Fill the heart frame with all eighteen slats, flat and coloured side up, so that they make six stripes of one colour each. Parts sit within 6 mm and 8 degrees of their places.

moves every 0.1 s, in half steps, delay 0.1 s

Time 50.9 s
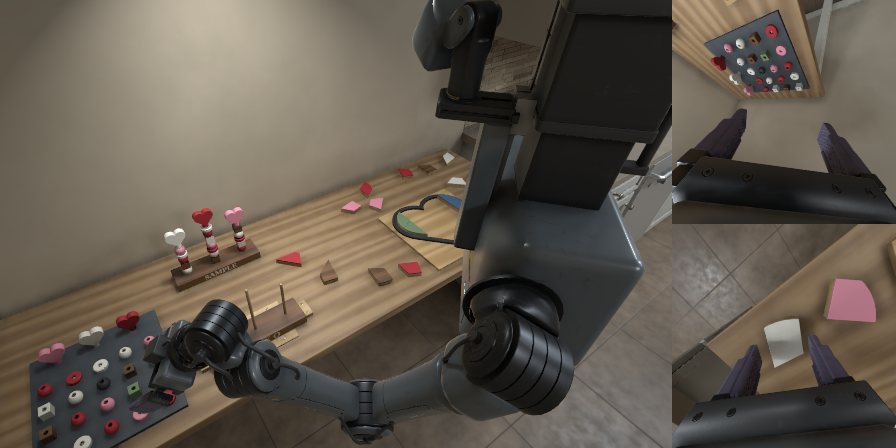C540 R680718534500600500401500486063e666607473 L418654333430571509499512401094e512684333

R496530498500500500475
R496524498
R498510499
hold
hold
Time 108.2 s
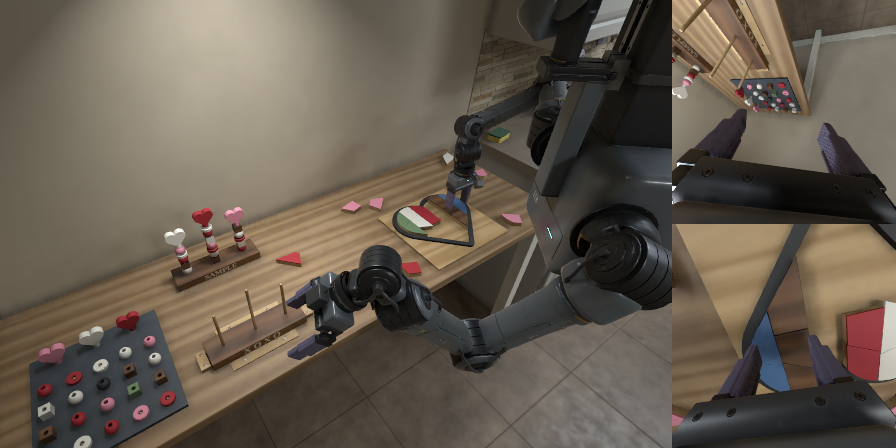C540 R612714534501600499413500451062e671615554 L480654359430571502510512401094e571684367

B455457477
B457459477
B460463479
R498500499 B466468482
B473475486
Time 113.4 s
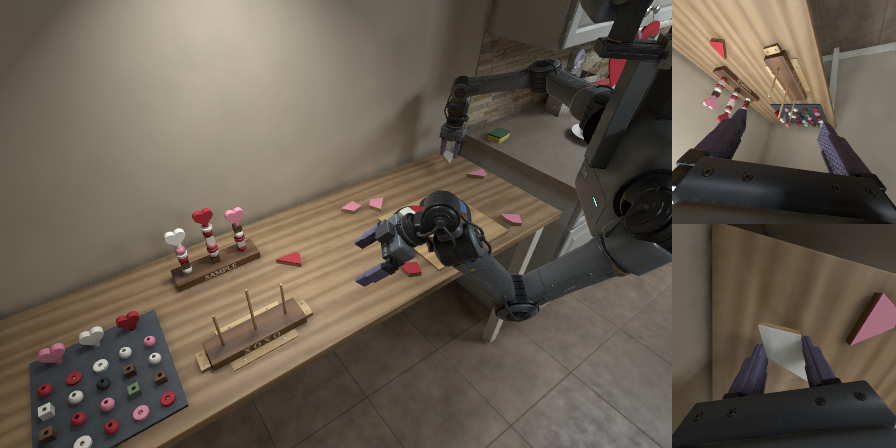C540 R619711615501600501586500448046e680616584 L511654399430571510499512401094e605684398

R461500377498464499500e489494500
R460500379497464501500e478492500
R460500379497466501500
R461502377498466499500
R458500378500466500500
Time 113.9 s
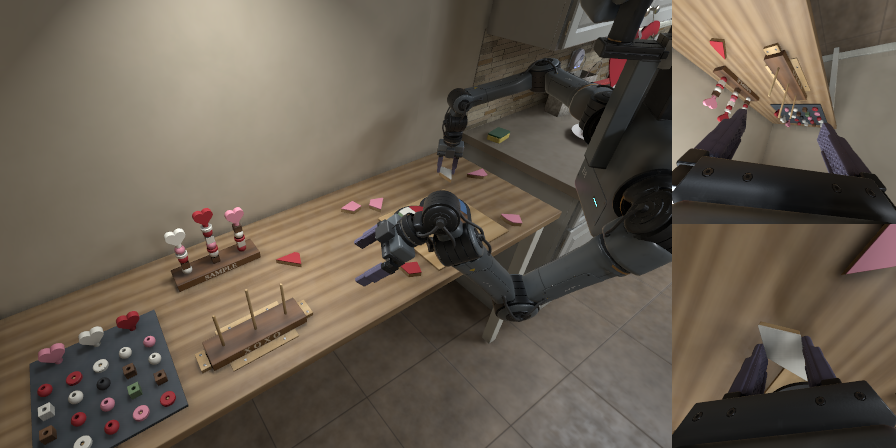C540 R608711581500600501598500480046e676615583 L511654399430571510499512401094e605684398

R460500379500466500500
R460500379498466499500e422496484
R461500377498466499500
R460498379500466500500
R460500379500466500500
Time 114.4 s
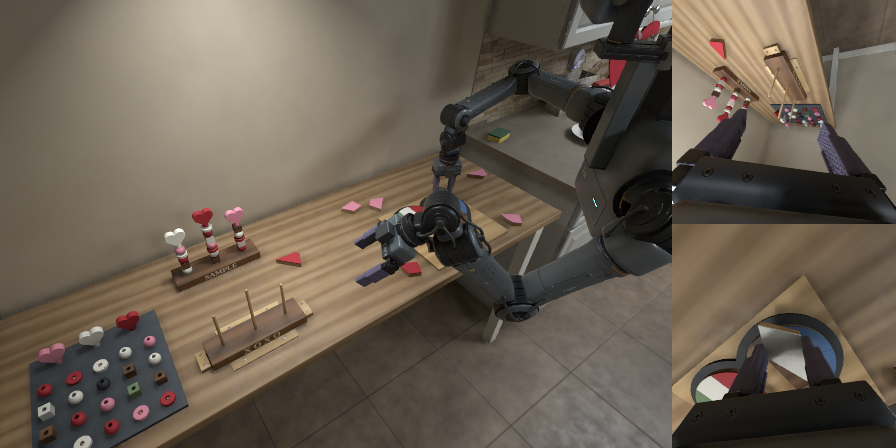C540 R597711547500600501599500513046e657615579 L511654399430571510499512401094e605684398

R460500379500466500500e403500453
R460500379498466499500e400484443 Le502498501
R462500384498466499500e403484435
R468504402500472500500e422500439
R474506422499478502500e441504449
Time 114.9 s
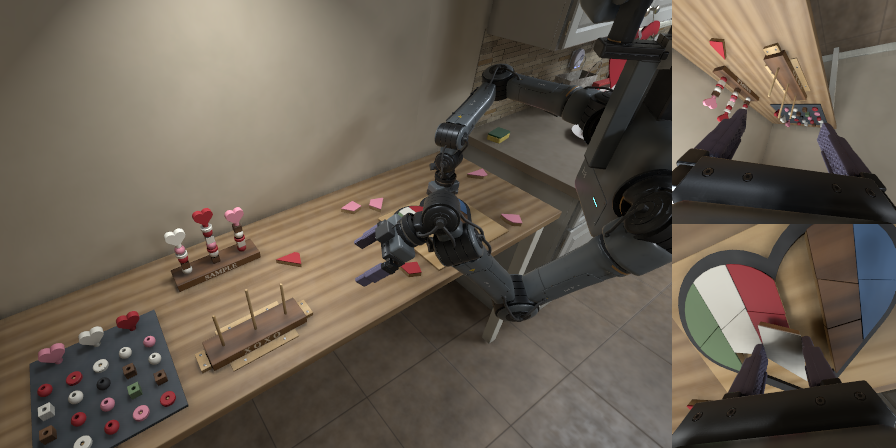C540 R587712513500600501590500544046e630614565 L511654399430571509499512401094e605684398

R484508450499486502500
R492508477500494500500
R499506493
hold
hold
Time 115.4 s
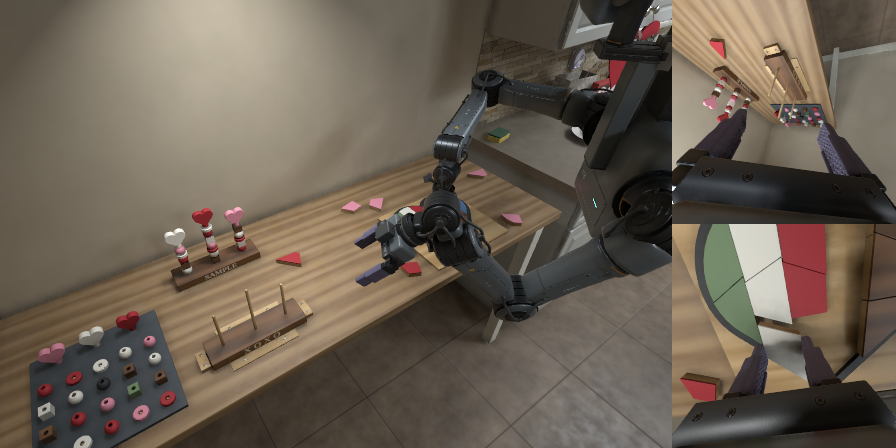C540 R583713501500600501584500554046e621615556 L511654399430571510499512401094e604684399

R499502502
R498504504
R499510502
R500516500
R500520500500498500500
R500518500
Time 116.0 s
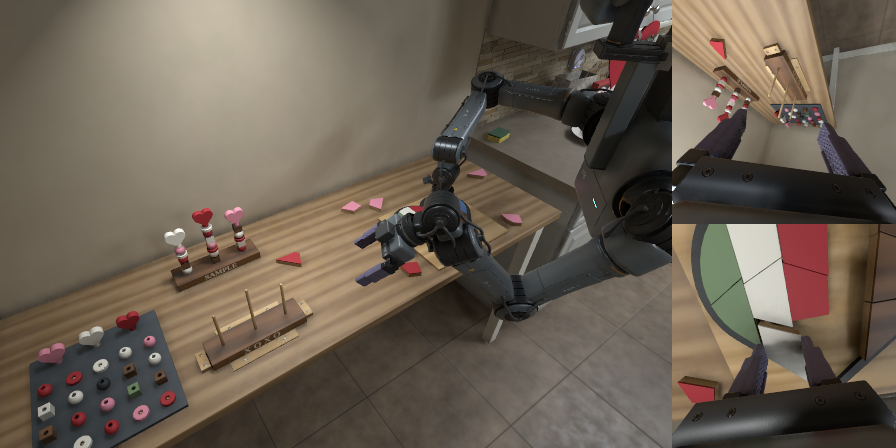C540 R583716501500600501584500554046e620617556 L511654399430571510499512401094e604684399

R496510500
R491504501
R489500500
R491500501
hold
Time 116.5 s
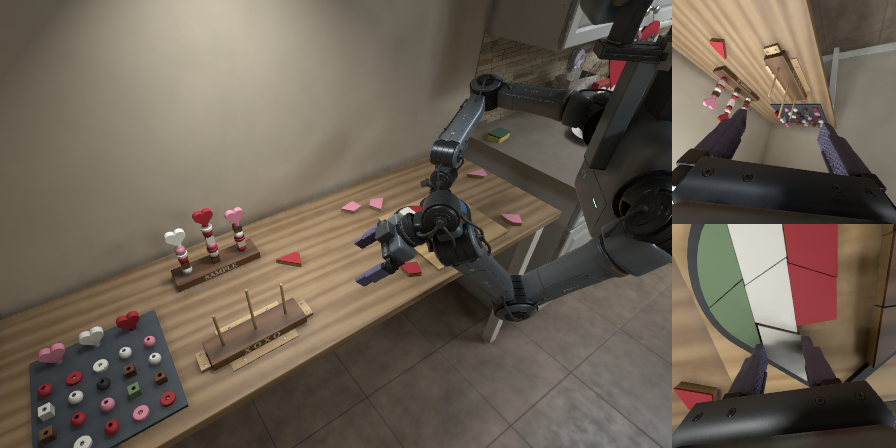C540 R581718501500600501584500555046e620618555 L511654399430571510499512401094e604684399

hold
hold
R500500500500500500510
R500500500500500500509
hold
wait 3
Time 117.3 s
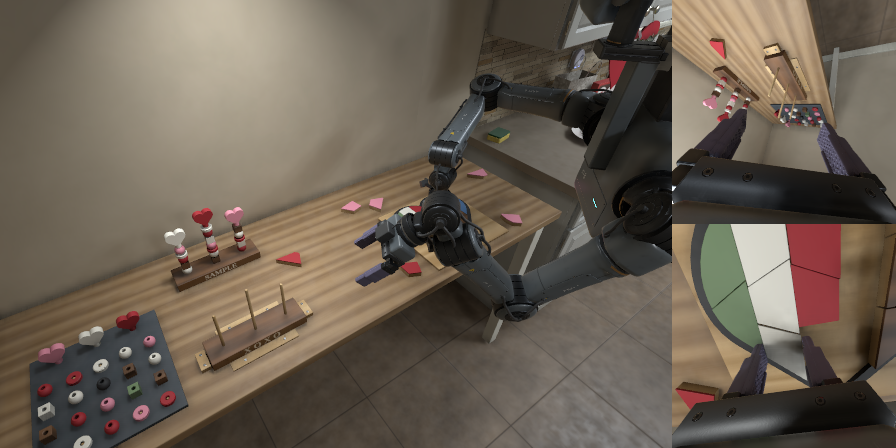C540 R581718501500600501583500555055e620618555 L511654399430571510499512401094e604684399

hold
hold
R500490500500500500507
R498480499500502500500
R495478496500508500500
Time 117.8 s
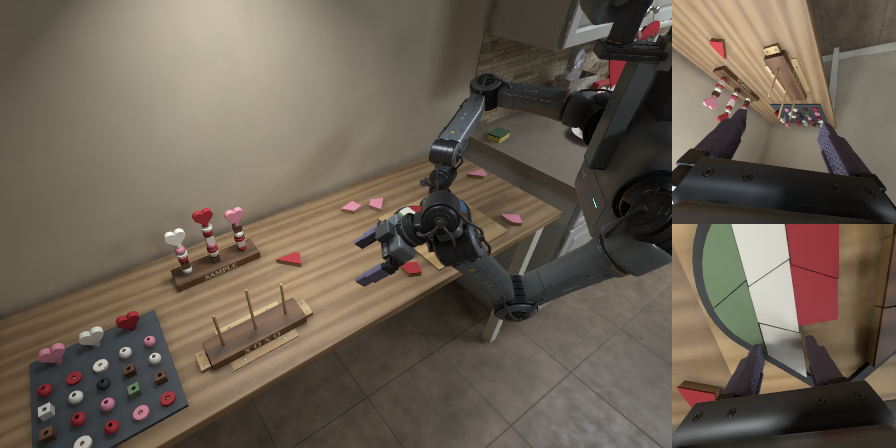C540 R581717501500600501584500555055e620618555 L511654399430571510499512401094e604684399

R492482488500518500500
R486488472500538500500
R477496456500558500500e472494464
R468500443500574500500e458494445
R462502436500586500500e457502438
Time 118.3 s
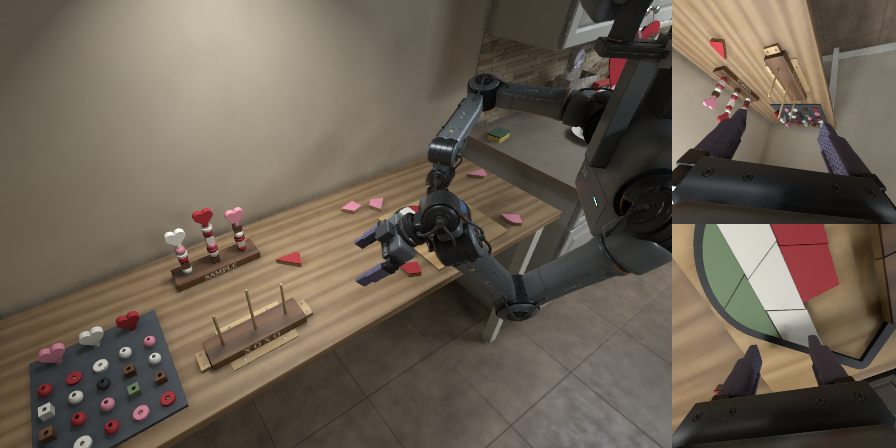C540 R577713494500600501598500522062e616616550 L511653399430571510499512401094e605684398

R463502434500592500500e463504439
R461498434500592500500e466498436
R461500434500592500500e467490430
R463500434500592500500e466486425
R462500436500592500500e472496427
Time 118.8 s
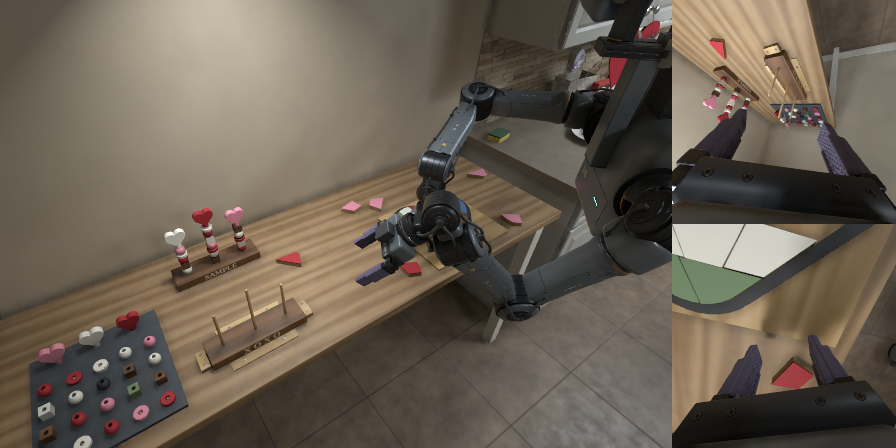C540 R566714475501600501579500439062e605616532 L511654399430571510499512401094e605684398

R464504437499590502500e479506432
R469510446499578502500e484518441
R476516455500562500500e489524448
R485518474500538500500
R492512488500518500500
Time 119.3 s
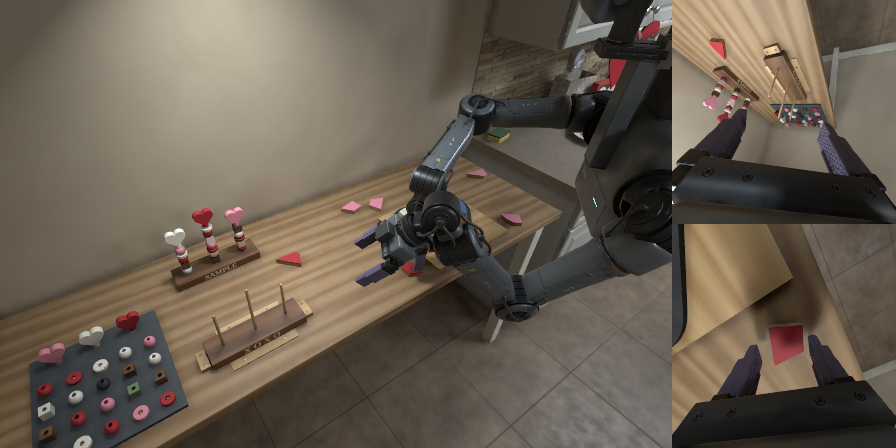C540 R558716461501600500520500402062e600618514 L511654399430571510499512401094e605684398

R497506497
R500502500500502500500
hold
R500500500
R500504500
